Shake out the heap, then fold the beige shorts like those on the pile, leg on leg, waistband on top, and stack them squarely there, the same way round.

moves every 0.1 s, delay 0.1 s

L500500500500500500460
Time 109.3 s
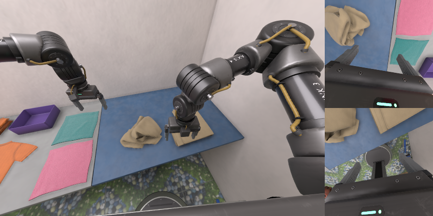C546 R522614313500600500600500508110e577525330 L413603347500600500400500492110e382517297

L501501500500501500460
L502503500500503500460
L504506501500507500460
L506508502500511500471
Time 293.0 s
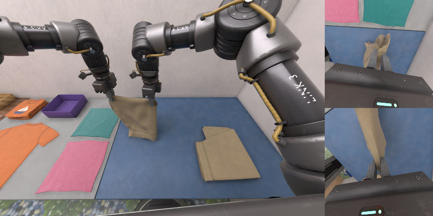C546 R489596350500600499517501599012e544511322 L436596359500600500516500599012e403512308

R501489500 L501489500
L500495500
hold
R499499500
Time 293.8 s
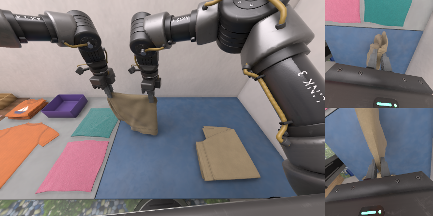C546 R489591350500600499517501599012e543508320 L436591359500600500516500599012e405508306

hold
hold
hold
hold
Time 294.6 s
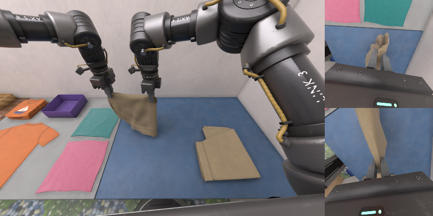C546 R489591350500600500517500599012e543508320 L436591359500600500516500599012e405508306

hold
hold
hold
hold
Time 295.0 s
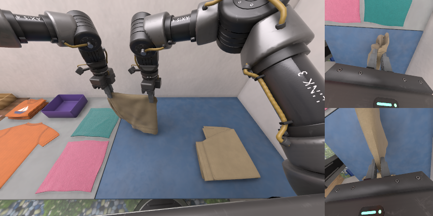C546 R489591350500600500517500599012e543508320 L436591359500600500516500599012e405508306

hold
hold
hold
hold
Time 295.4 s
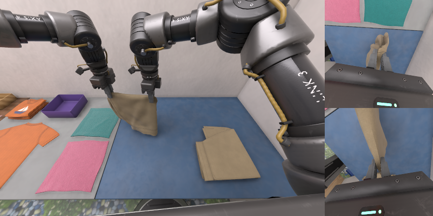C546 R489591350500600500517500599012e543508320 L436591359500600500516500599012e405508306

hold
hold
hold
hold
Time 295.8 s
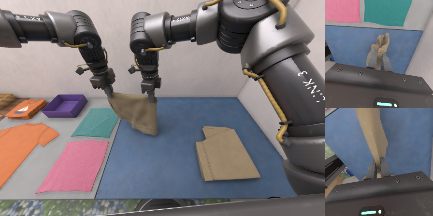C546 R489591350500600500517500599012e543508320 L436591359500600500516500599012e405508306

hold
hold
hold
hold
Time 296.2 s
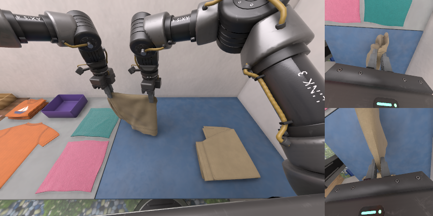C546 R489591350500600500517500599012e543508320 L436591359500600500516500599012e405508306

hold
hold
hold
hold
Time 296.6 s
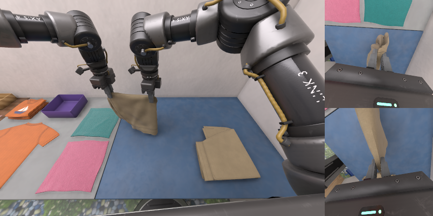C546 R489591350500600500517500599012e543508320 L436591359500600500516500599012e405508306

hold
R499499496 L499499497499500501500
R497499492499500500500 L497498494499501501500
R494498485499501500500 L495497488499502501500
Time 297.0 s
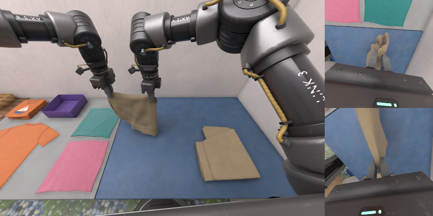C546 R489591350500600500517501599012e543508320 L436591359500600500516500599012e405508306

R492497480498502501500 L492497484498502500500
R488496473497503501500 L490497479497503501500
R487496469496504501500 L488496476497503501500
R485497467496504501500 L488496473497504501500
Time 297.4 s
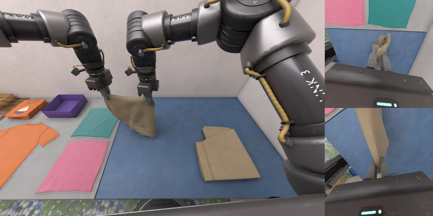C546 R486590343499600497519503598012e543508320 L433591354499600498519503598012e401507304

R485497466497504501500 L487496473496504501500
R485496466497504501500 L487496473496504501500e489489486
R485496466496503501500 L487496474496503501500e492485485
R486496467496503501500 L488496473496503501500e491486484
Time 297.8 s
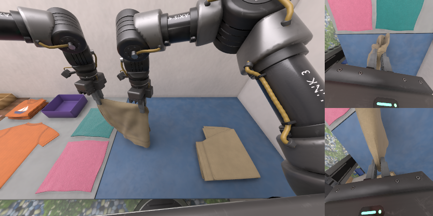C546 R481589330498600493524507597012e542508319 L428589344497600493524507597012e395504299

R485497467496504501500 L488496473496504501500
R485497467497504502500 L487496473496504501500
R485496467496504502500 L487496474496504502500
R485496467496503501500e492500497 L487496474496504502500
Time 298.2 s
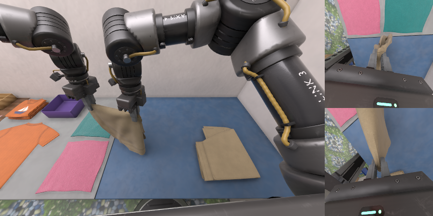C546 R475588318496599489529512595012e539509319 L423588333496599489529512595012e391501293

R486496467496504501500e490500496 L488496474497504501500
R485496467497504501500 L488496474497504501500
R485496466497504502500 L487496473496504501500
R485496466496503501500 L487495474496504501500
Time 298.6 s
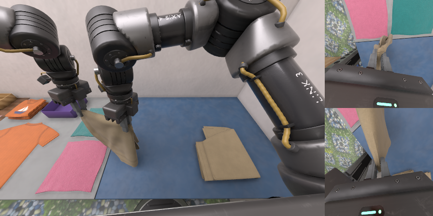C546 R469587305494599485534517593012e536509318 L419587323493599485533517593012e386499287

R485496467496503501500 L487496474496504501500
R485496468496504501500 L487496474496503502500e493491484
R485497467497504502500 L487496474496503502500e497486482
R487497470497503502500 L489496476497503501500e497487483
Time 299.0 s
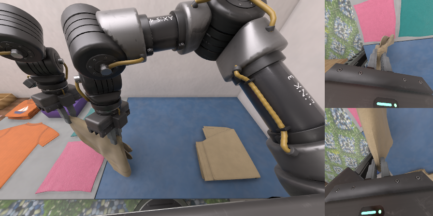C546 R463585292492598480538521590012e531511316 L414586313491598480538522590012e381498282

R490497475497502501500 L492496480497503501500
R493497483498502500500 L494497486498502501500
R495499488498502500500 L495499492
L497499496499501500500
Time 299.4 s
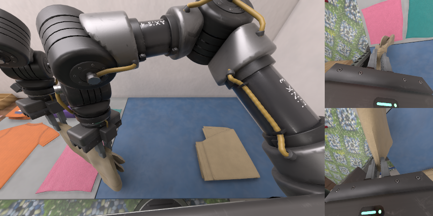C546 R459585283490597477540525588012e526512315 L410585305489597477541526588012e380495277

hold
R501499500
L501499500500500500495
L501500500500500500495
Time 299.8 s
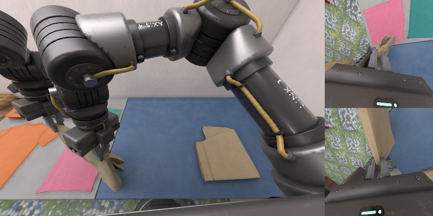C546 R458585281489597477541526587012e526513315 L409584304489596476541526587010e379495276

L500500500500500500495
hold
hold
hold
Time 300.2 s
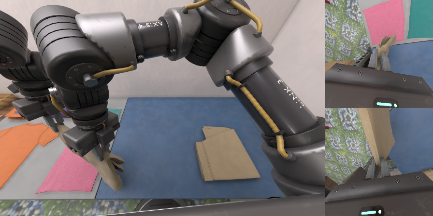C546 R458585281489597477541526587012e526513315 L409585304489596476541526587010e379495276

R500499499
hold
hold
hold
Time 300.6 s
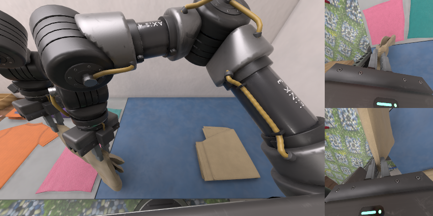C546 R458585281489597477541526587012e526513315 L409585304489596476541526587010e379495276

hold
B500500496
B500500488
B500500477
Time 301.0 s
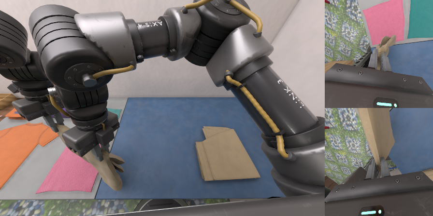C546 R458585281489597477541526587012e526513315 L409585304489596476541526587010e379495276

R502500501 L502499501 B500500467
B500500459
B500500452
B500500444
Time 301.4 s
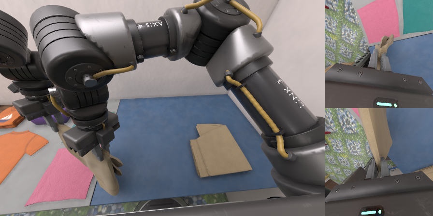C546 R458585281489597477541526587012e526513315 L409585304489596476541526587010e380495276

B500500437
R501499500 L501499500 B500500431
R502499500 B500500426
B500500421
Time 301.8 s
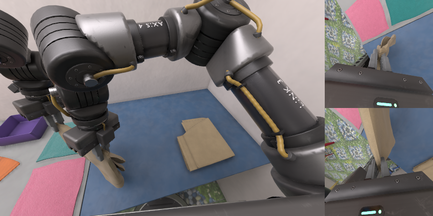C546 R458585281489597477541526587011e526513315 L409585304489596476541526587010e380495276

B500500418
L501500500 B500500416
B500500416
B500500415
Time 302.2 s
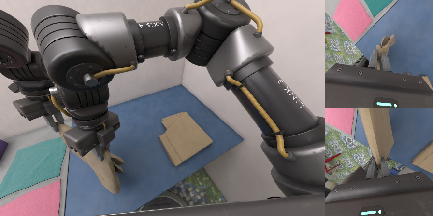C546 R458585281489597477541526587011e529513314 L410585305489596476541527587010e382495280

B500500415
B500500417
B500500421
B500500425
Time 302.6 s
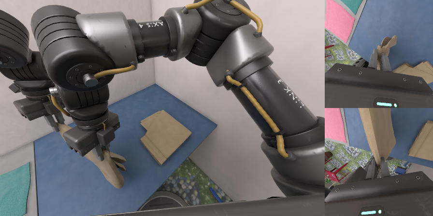C546 R458585281489597477541526587011e526513315 L410585305489596476541527587010e380495276

L500499499 B500500430
L500499499 B500500437
B500500444
B500500451
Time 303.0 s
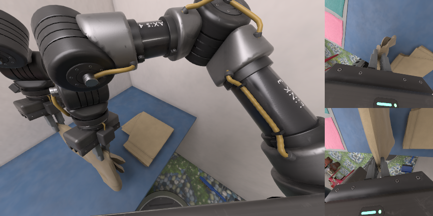C546 R458585281489597477541526587011e526513315 L410585305489596476541527587009e380495276

B500500459
L499499499 B500500467
B500500476
R499499499 B500500486
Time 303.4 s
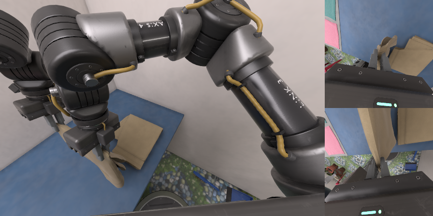C546 R458585281489597477541526587011e526513315 L409585304488596476541527587009e379495276

L499500498
hold
hold
hold
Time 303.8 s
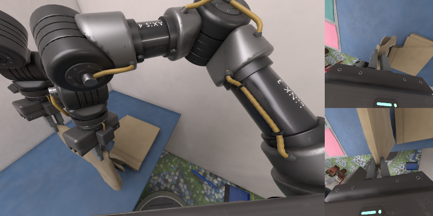C546 R458585281489597477541526587011e526513315 L409585304489596476541527587009e379495276

hold
hold
hold
hold
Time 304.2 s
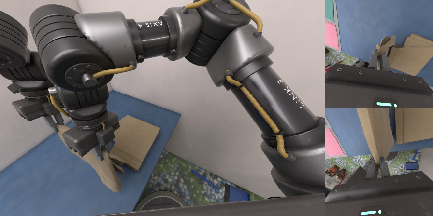C546 R458585281489597477541526587011e526513315 L409585304489596476541526587009e379495276

hold
hold
hold
hold
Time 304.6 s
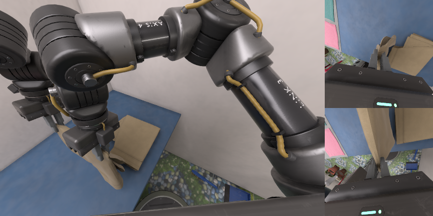C546 R458585281489597477541526587011e526513315 L409585304489596476541526587009e379495276

hold
hold
hold
hold
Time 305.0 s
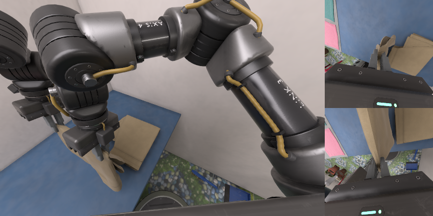C546 R458585281489597477541526587011e526513315 L409585304489596476541526587009e379495276

hold
hold
hold
hold
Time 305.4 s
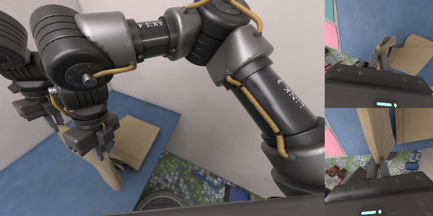C546 R458585281489597477541526587011e526513315 L409585304489596476541526587009e379495276

hold
hold
hold
hold
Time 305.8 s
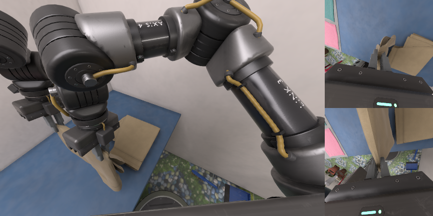C546 R458585281489597477541526587011e526513315 L409585304489596476541526587009e379495276

hold
hold
hold
R500502500 L500502500
R500504500 L500504500
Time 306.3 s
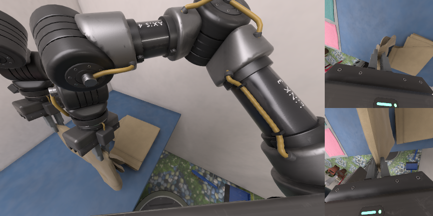C546 R458585281489597477541526587011e526513315 L409585304489596476541526587009e379495276

R500508500499500501500 L500508500
R501511500498500501500 L501511500
R501515500497501501500 L501515500
R501517501497501501500 L501517501
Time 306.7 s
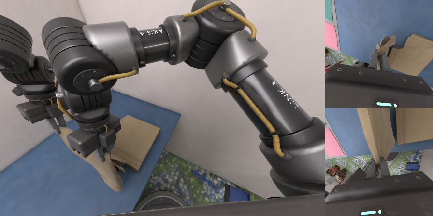C546 R458588281489596475541527587011e526515317 L409588304489596476541527587009e379497277

R501518501497501502500 L501519501499501500500
R501518501497500502500 L501519501
R502519501497500502500 L502519502
R502519502 L502519502500500501500
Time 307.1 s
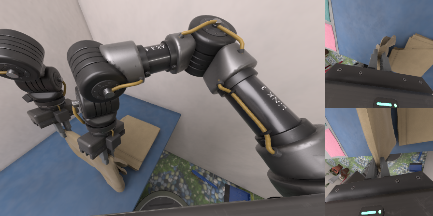C546 R458595282486595471541532585011e527522320 L410596305488596475542527586009e378501281

R502518502498501501500 L501518502
R502519503 L501519502500501502500
R502520503 L502520503499500502500e507508514
R503521504 L502521504499500502500
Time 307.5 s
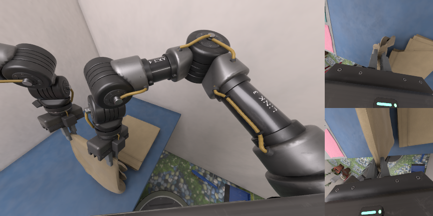C546 R459603283485594469542534584011e528529323 L410603306487596475542528586009e379505286

R503521505 L502521505499500502500
R503521505 L503520505499500502500
R503520506e501511503 L503520505499500502500
R504519506e502510503 L503519506499500502500
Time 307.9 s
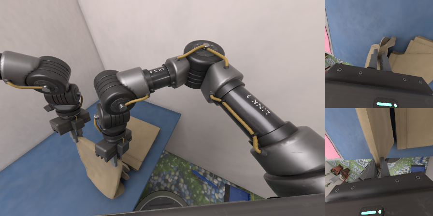C546 R460611284485594469542534584011e528534325 L411611307484595473541531586009e382509293

R504517507e504509504 L504517507500500502500
R504516507 L505515508500500502500e508515515
R504513508 L505512508500500502500e506516513
R505510509 L504510509499500502500e507515513
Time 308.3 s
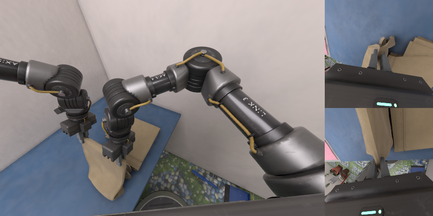C546 R461618287485594469542534584011e529539326 L412618310482594472540533585009e385514299

R506507510 L505508510499500502500e510510512
R507505512 L507506512500500502500
R508504515 L508504514500500503500
R509504517 L508503517
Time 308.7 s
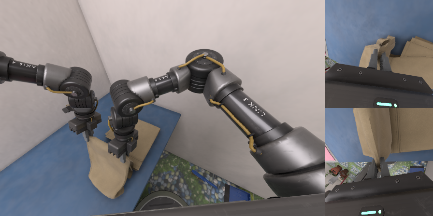C546 R463621291485594469542534584011e532540327 L415621314479594471539535585009e389519304

R510503518 L509503518500500502500
R510503519 L509503519500500502500
R509503519 L510503519500500502500
R510504519 L510503519500500502500
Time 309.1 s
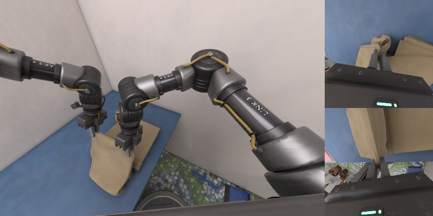C546 R467622299485594469542534584011e537541329 L418622322476593471538537585009e398521310

R510504518 L509504517501500502500
R509504517 L508505517501500502500
R508505517 L508506516502500502500
R508506516 L508506516
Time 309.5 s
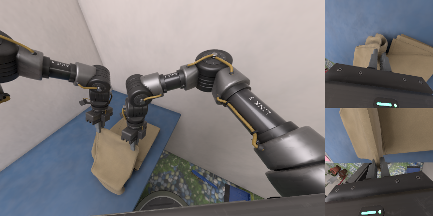C546 R470624305485594469542534584011e540542330 L421624328474592471537537585009e403523313

R509507516 L509506517502501501500
R509506516 L508506517502501501500
R508506517 L508507517502500502500
R508507516e505499501 L508507516502500502500
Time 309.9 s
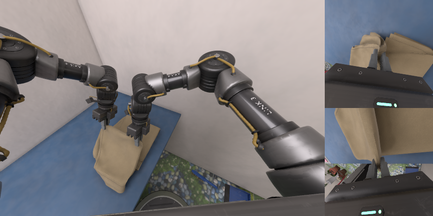C546 R473627312485594469542534584011e543543331 L424627334473592473537536586009e409525316

R508508516 L509508516502500501500
R508508516 L508508516502500501500
R507507514 L507507514502500501500
R507506512 L506506512
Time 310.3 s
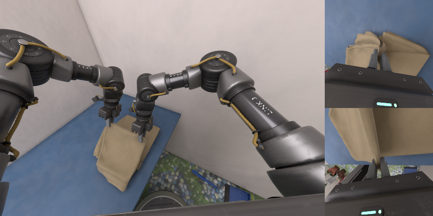C546 R476630318485594469542534584011e545543332 L427630341471592475536535587009e415529319

R505504508 L505505509502501501500
R503503506 L503503506
L502501503
hold
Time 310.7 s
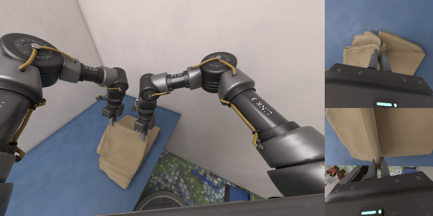C546 R478631321485594469542534584011e546544332 L429631344470593477536533587009e419531320

hold
hold
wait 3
R501500501 L500500501
R502501503 L501501503
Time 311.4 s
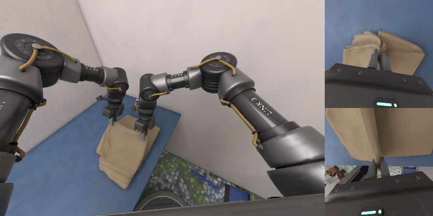C546 R478631321485594469542534584011e546544332 L429631344470593477536533587009e419531320

R504503506500500501500 L503503506501500501500
R505504508 L504504508502500501500
R506505511499500501500 L506505511502500501500
R507506512 L506506512503500501500
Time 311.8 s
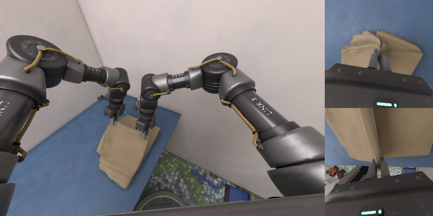C546 R479632323484594469541535584011e547545333 L430632346469593478536533587009e421532321

R507507513 L506507513503500501500
R507507514 L506507513503501502500e515505503
R507506513499500501500 L507507514503501502500e517505503
R507507513 L507507513503501501500
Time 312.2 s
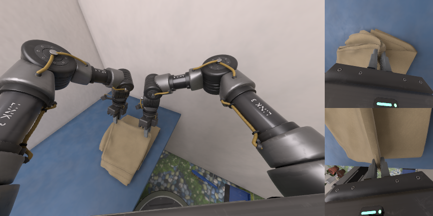C546 R481635328484593468541536584011e548547333 L432635351468593481536531588009e426535322

R507507513 L507507513503500501500
R506507513499500500500 L506507513504500501500
R506507513 L506507513504501502500
R507508512 L506508513503501501500
